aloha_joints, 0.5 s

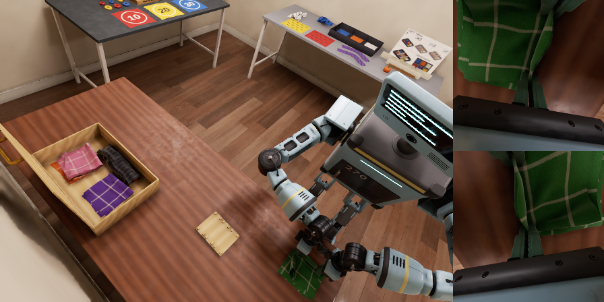R joints 94 23 -85 101 65 -85 -13, 468 -49 14, 7 7 -99, 100 -1 7, 3. L joints 119 21 -116 101 83 -59 -8, 474 57 15, 7 -9 -99, -100 0 -7, 4. Torso joints 403. Base. Camera 1029 -230 1005, -58 -29 -76, -62 76 19
[2.075, 0.366, -2.022, 1.766, 1.455, -1.031, -0.142, 0.04, 1.636, 0.409, -1.480, 1.768, 1.138, -1.483, -0.218, 0.03, 0.403, 0.000, 0.000, 0.000]

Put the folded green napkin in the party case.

[2.090, 0.378, -2.013, 1.780, 1.454, -1.037, -0.146, 0.06, 1.645, 0.416, -1.471, 1.783, 1.140, -1.488, -0.216, 0.04, 0.403, 0.000, 0.000, 0.000]
